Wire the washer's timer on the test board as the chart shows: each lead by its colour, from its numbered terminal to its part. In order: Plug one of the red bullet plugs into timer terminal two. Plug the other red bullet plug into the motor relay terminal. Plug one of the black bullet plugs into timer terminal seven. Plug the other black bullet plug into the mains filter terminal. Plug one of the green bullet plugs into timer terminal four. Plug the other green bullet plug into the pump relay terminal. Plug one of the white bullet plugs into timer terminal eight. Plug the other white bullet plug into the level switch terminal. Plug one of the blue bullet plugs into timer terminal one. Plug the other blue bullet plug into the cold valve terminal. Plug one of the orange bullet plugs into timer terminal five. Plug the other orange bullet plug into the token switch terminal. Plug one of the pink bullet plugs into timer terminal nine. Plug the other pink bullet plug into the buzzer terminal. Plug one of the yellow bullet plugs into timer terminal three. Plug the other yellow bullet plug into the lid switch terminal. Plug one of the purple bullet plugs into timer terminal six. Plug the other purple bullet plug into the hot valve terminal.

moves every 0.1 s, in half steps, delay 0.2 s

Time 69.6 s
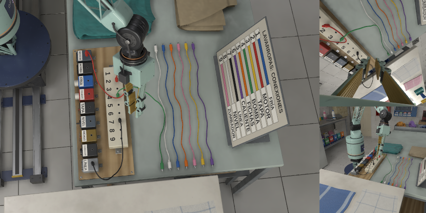C570 R494874378500588453580471447021e408746476

R539506451464482518500
R536510450464482518500
R537516452466480518500
R536524450466480518500
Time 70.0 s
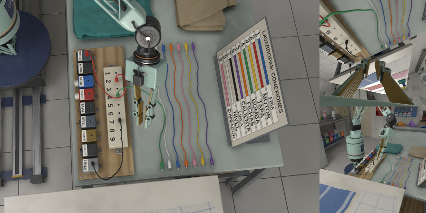C570 R501874369496577437588473462021e416752476

R536532450466480518500
R537544452466478518500
R533554455466478520500
R530566458468476519500
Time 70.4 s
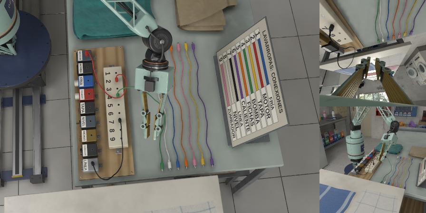C570 R509879358497559420596480481021e427766474

R530578463470474518528
R526586464475474519500
R523586469480478515500
R516576473485482511500
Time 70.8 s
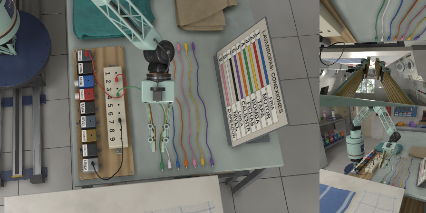C570 R515890350502544410600491498021e434777470

R509554484491488505500
R504528492496494501500
hold
hold
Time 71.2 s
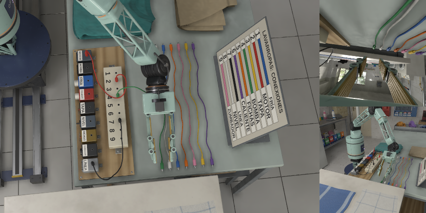C570 R519906344510535407599500510049e440791464

hold
hold
R496520499500504500472
R493536498498506501500
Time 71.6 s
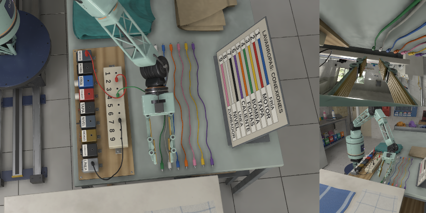C570 R519906344510535407599500511049e440791464

R495546497498506501500
R497536499
R500530500500500500500
R501524502
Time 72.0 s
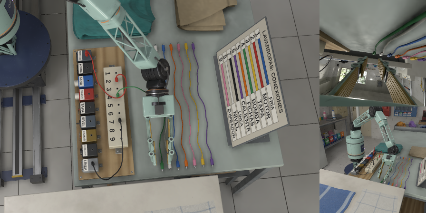C570 R518913344507534406600500507029e443798463

R503514501
hold
R502502499
hold
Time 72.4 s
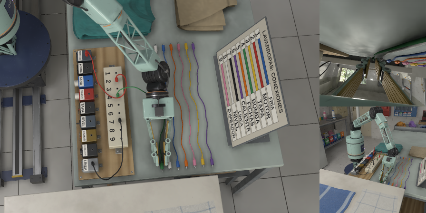C570 R518917344507534406600500508021e444800463

R500502500500500500480
hold
hold
hold
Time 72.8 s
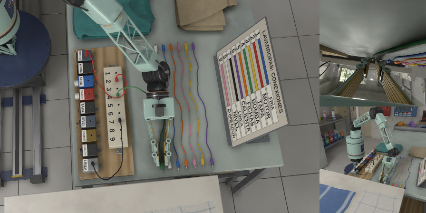C570 R518917344507534406600500508020e444801463

hold
hold
R497484503502502499500
R491456511504504499500
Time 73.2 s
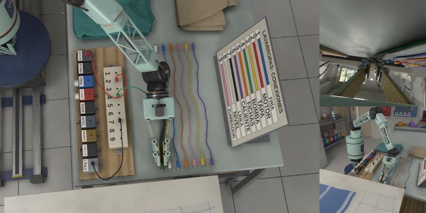C570 R518917344507534406600500508012e444801463

R482430527511508494500
R469418546520514489500
R458420558525520487500
R453426562529524486500
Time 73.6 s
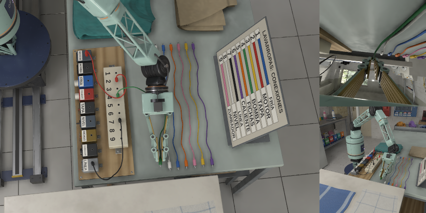C570 R515907348506537407600496505012e441793465

R453436560531524485500
R454442558530524484500
R457450554530524482500
R456458553532524481500
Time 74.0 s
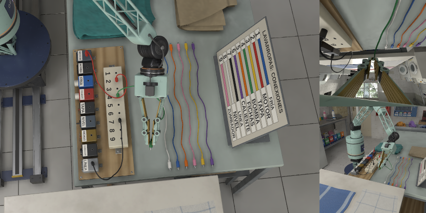C570 R505891362498555417598484487012e429767475

R456464551532522481500
R456468551532520481500
R455476549532520481500
R455480549532522481500
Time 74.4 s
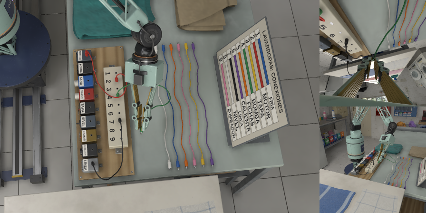C570 R496883373496571430592474469012e417752479

R457484548532522481500
R454486547532520481500
R454486545532520481500
R454488545532520481500
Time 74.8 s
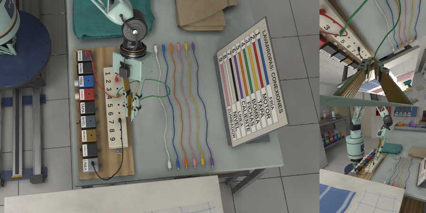C570 R487880383498583445582469451012e406741481

R456490546531522479500
R454492547531522479500
R453492547529522480500
R453490547529524480500
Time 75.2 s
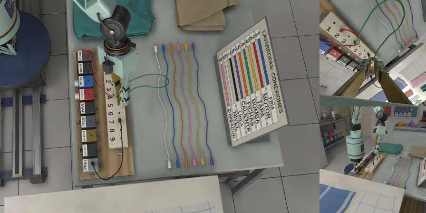C570 R479878392504591459570468436012e397735481

R453492547527524480500
R451492550528524482500
R450494553528524482500
R448492553527526480500
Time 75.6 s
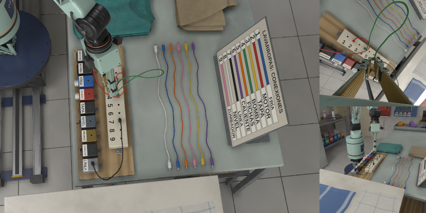C570 R468876403514596476551472419012e381725483

R445494556525526481500
R444492561526528483500
R443496563524528484500
R439498569525528485500
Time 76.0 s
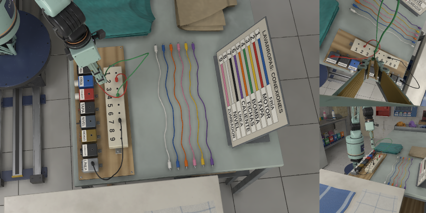C570 R457874415524596488531480407012e369718487

R437504571523528488500
R437512576524528490500
R444522567521522493500
R456530553516516499500
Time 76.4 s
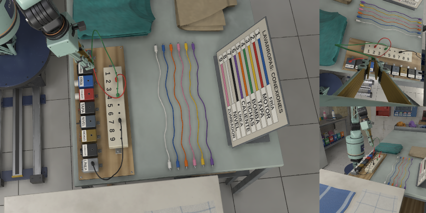C570 R444875430533594496509492401012e357712493

R475526534511508501500
R491514516
hold
hold
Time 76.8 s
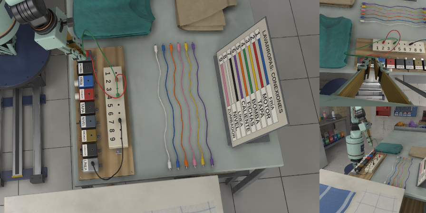C570 R438880438535594500501499400012e355711494

R499500498501500502500
hold
hold
hold
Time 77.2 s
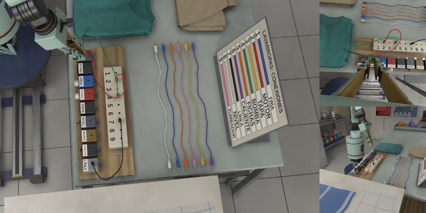C570 R438880438534594501502500400012e355712494

hold
R500526500
R500554500
R500572500
R498564501497500499500
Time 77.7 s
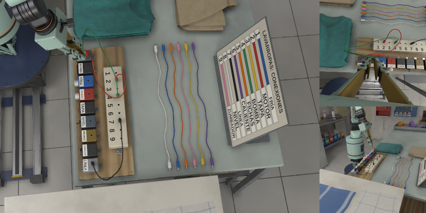C570 R437881438534594501502500400012e356712493

R498554501
R500542500
R500530500
R498524501
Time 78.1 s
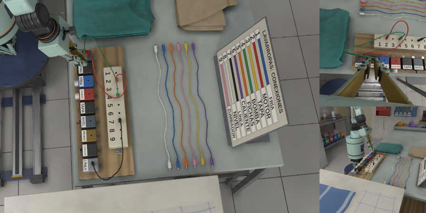C570 R438896438534594500502499400012e365718484

R498520501
R500518500
R500516500
R500518500
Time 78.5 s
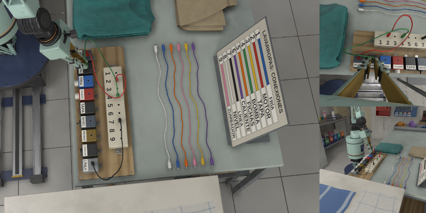C570 R437901438534594500502499400012e367720481

R500522500
R500524500
R502526499
R502522499
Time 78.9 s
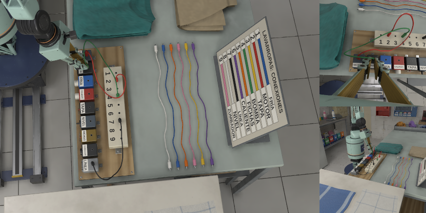C570 R437902438536593500502499400012e368720480

R500510500
R500502500
hold
hold
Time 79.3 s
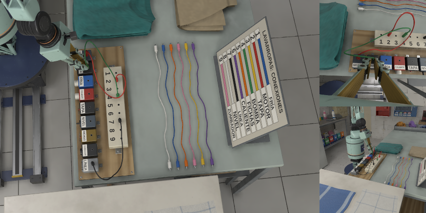C570 R438903438535594500502499400012e369721480

hold
R500500500
hold
hold
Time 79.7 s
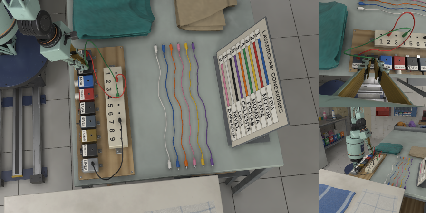C570 R438903438534594500502499400012e369721480

hold
R500500500500500500510
R500500500500500500508
hold
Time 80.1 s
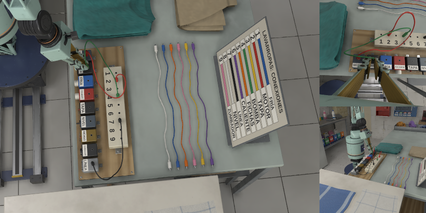C570 R438903438534594500502499400012e369721480

hold
R502488499
R508460499
R510428499498498501500
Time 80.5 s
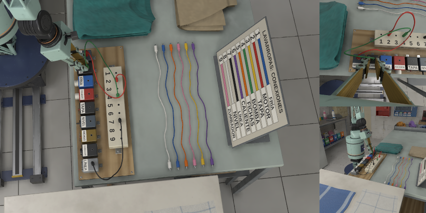C570 R438903438534594500502499400020e368720481

R508404499494490500500
R515406487487482500500
R537434458484476503500
R559472432484472508500
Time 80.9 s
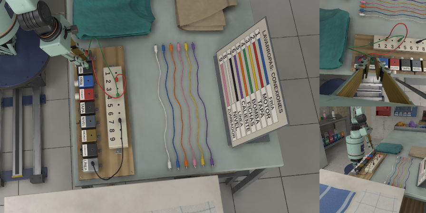C570 R440887438534594498506496400020e359713492

R570492418482468510500
R568496420480468511500
R568498425479470511500
R563500428477472514500
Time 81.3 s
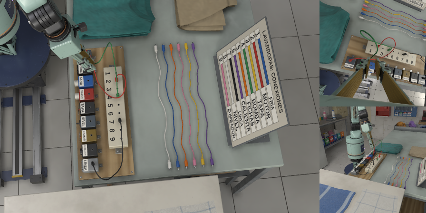C570 R451880424529595494528485405020e367718487

R560500434477472514500
R559500436475474515500
R556500439473474515500
R555500444473474515500
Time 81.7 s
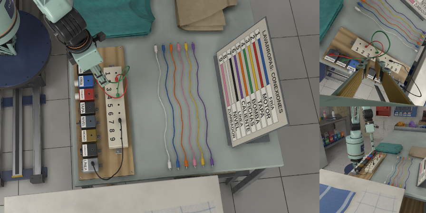C570 R463880410520597486549478416020e378724481

R555500444472476516500
R553500444472478516500
R554500448470478516500
R552502447470478516500
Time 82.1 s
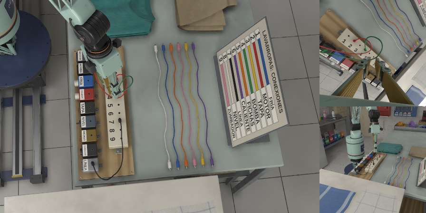C570 R474879397512596473567472431020e389731479

R554502448470478516500
R552500449468478517500
R553502451468480519500
R553502451466480518500
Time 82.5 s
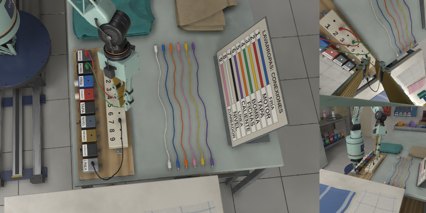C570 R484878387506591459579470446020e398737479

R552504449466480518500
R553504451465480516500
R552506449465482516500
R554508448465482516500
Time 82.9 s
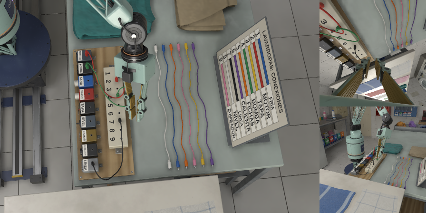C570 R496878375501580440590473466020e412748478

R556512446465482516500
R557520443465480516500
R556532446465480516500
R554546446465480516500
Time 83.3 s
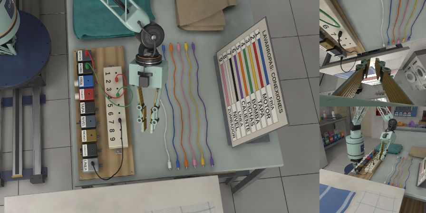C570 R507879364501565424596479483020e423760476

R554562446465480516500
R548578448468478517528
R542590454472478516500
R532588464477482514500
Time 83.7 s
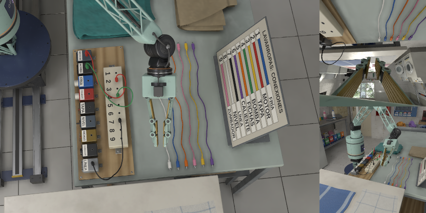C570 R517886353504550413599488497020e432773472

R525578473482486510500
R515556482489490506500
R505534490
hold
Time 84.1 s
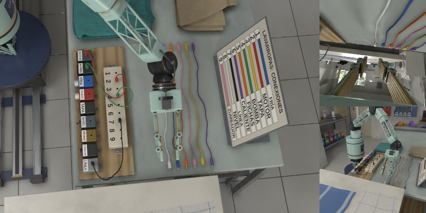C570 R525903345510535407599500510048e442794465

R498504501
R498504501500498500500
hold
hold
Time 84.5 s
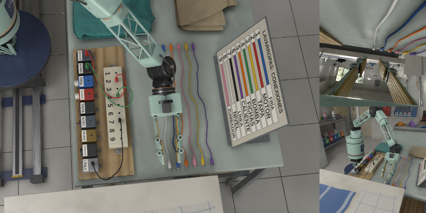C570 R526906344511534407599501512048e442795465

R499518503500504500472
R497534503499506498500
R499544503499506498500
R498536501
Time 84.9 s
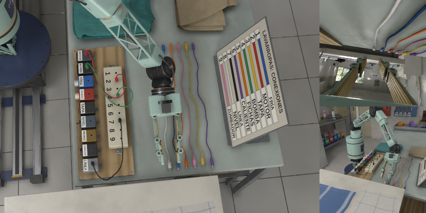C570 R525907344511534407599500512048e443796465

R503528501
R500524500
R500516500
hold
